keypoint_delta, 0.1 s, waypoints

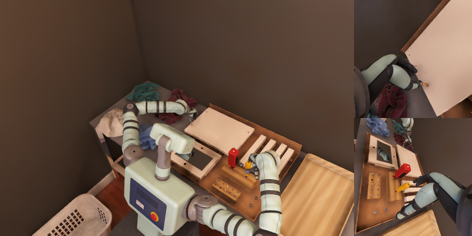R 249 1070 754, 0 100 -1, -7 1 100, 81, tips 13 -10 103, 18 89 104, 3 90 105. L -13 1264 1297, 0 100 0, -65 0 -76, 22, tips 12 -22 104, 17 -57 105, 3 -57 105. Base. Camera 1373, -6 69 72, 100 9 0

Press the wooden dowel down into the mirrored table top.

R500500499501501501502500501t500500500i500500500m500500500 L500509500499500500500501500t501500500i500500500m500500500 B500501500
